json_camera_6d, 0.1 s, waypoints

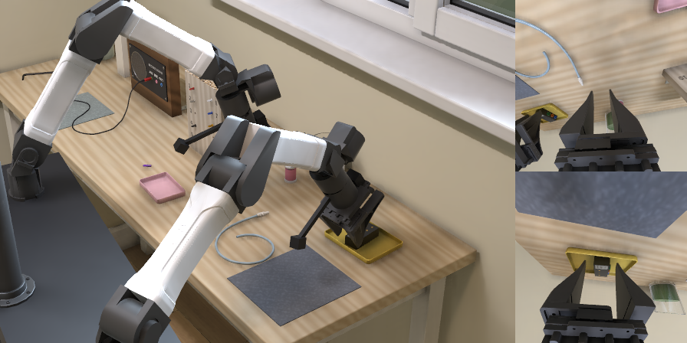R 177 129 1691, 44 53 72, -65 -37 67, 52. L -39 5 1803, 29 74 61, -41 -48 77, 28. Camera 1008, -1 -86 -51
{"right": {"position": [0.177, 0.129, 1.691], "rotation": [-0.620, 0.762, -0.188, -0.651, -0.366, 0.665], "gripper": 0.052}, "left": {"position": [-0.039, 0.005, 1.803], "rotation": [-0.867, 0.471, -0.165, -0.409, -0.482, 0.774], "gripper": 0.028}}

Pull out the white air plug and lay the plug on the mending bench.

{"right": {"position": [0.155, 0.090, 1.635], "rotation": [-0.609, 0.776, -0.166, -0.650, -0.368, 0.664], "gripper": 0.052}, "left": {"position": [-0.039, 0.005, 1.803], "rotation": [-0.866, 0.472, -0.164, -0.409, -0.482, 0.775], "gripper": 0.028}}
